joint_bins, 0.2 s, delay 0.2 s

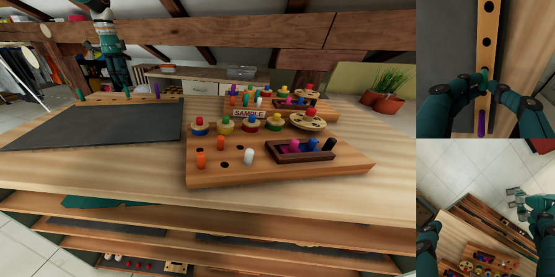R joints 94 89 -50 117 115 -106 -112, 360 -294 335, 0 0 -100, -98 21 0, 126, tips 0 -75 146, 12 74 147, -12 74 147. L joints 31 99 -43 63 -71 73 27, 339 706 94, 1 0 -100, 61 79 1, 5, tips 0 11 146, 12 -11 146, -12 -12 147. Torso joints 471. Base. Head 46 36. Camera 169 63 238, 56 58 -59, 72 -70 0

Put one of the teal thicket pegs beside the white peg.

128 128 128 128 128 128 128 255 128 128 128 128 128 128 128 128 128 128 142 132 165 130 125 155 0 128 128 128 128 128 128 128 128 128 128 128 128 128 128 128
